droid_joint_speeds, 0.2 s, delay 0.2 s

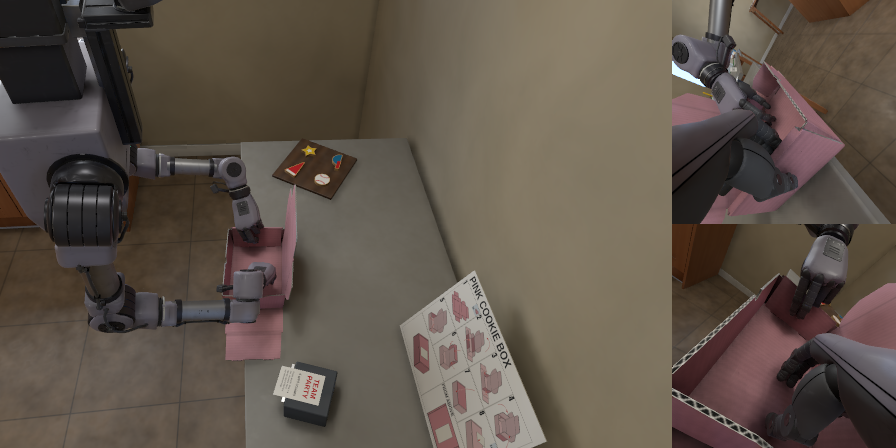R joints -13 -6 88 -146 64 91, 330 -31 18, 9 0 -100, 30 95 3, 41, tips 15 19 124, 23 75 125, 5 75 125, -11 40 66, -27 38 59. L joints -13 13 91 -126 70 63, 339 151 46, 35 -3 -94, 15 99 2, 11, tips 15 -36 125, 22 -62 125, 5 -62 125, -12 -43 56, -28 -40 51. Torso joints 579. Base. Camera 266 -819 1252, 22 61 -76, 97 -24 8

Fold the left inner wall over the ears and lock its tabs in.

[0.00, -0.01, 0.00, -0.01, 0.00, 0.00, 0.44, 0.001, 0.006, 0.005, 0.000, 0.000, 0.000, 0.000, 0.000, 0.000, 0.000, 0.000, 0.000, 0.000, 0.000, 0.000, -0.01, 0.06, -0.07, 0.22, -0.08, -0.08, 1.00, 0.000, 0.008, 0.006, 0.000, 0.000, 0.000, 0.000, 0.000, 0.000, 0.000, 0.000, 0.000, 0.000, 0.000, 0.000, -0.001, 0.000, 0.000, 0.00]
